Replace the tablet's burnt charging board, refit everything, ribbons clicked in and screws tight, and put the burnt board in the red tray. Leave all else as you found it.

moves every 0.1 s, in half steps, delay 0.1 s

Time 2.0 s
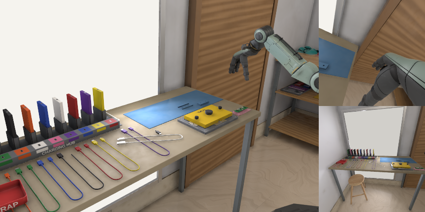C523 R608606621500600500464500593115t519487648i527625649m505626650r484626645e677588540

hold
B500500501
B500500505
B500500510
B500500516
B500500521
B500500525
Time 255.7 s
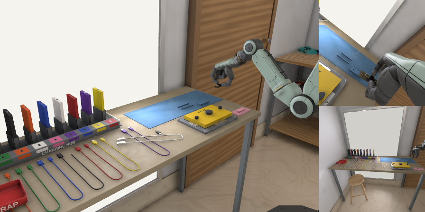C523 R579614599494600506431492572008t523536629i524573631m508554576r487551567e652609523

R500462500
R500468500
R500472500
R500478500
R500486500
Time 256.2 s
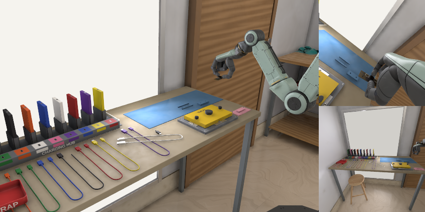C523 R579604599494600506431492572008t523536629i524573631m508554576r487551567e648607528

R498492501
hold
hold
hold
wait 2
B500500502
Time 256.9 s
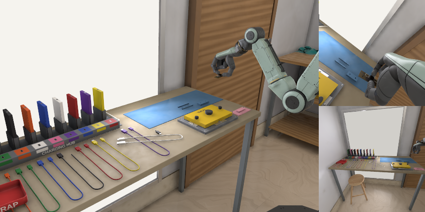C523 R579602599494600505431492572008t523536629i524573631m508554576r487551567e647606529

B500500508
B500500518
B500500528
R499500498 B500500536
B500500542
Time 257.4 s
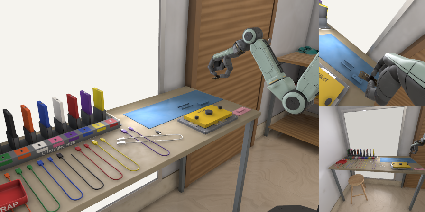C523 R573602592494600505426492567008t523536629i524573631m508554576r487551567e646606527

R499500498 B500500549
B500500555
R499500498 B500500559
B500500561
B500500563
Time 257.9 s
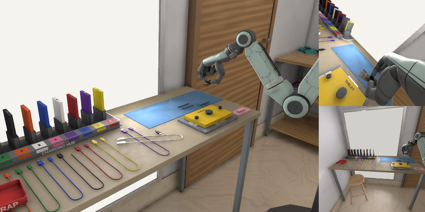C523 R557602566493600504414492551008t523536629i524573631m508554576r487551567e642606518

B500500564
B500500563
B499500560
B499500556
B500500551
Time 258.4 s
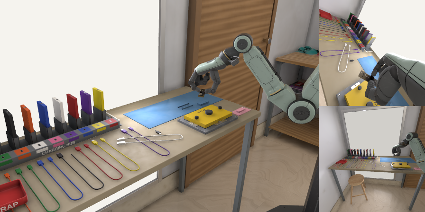C523 R546603533492600502405492529008t523536629i524573631m508554576r487551567e640606506

B500500546
R500500500 B500500539
B500500530
B500500521
R500500502 B500500513
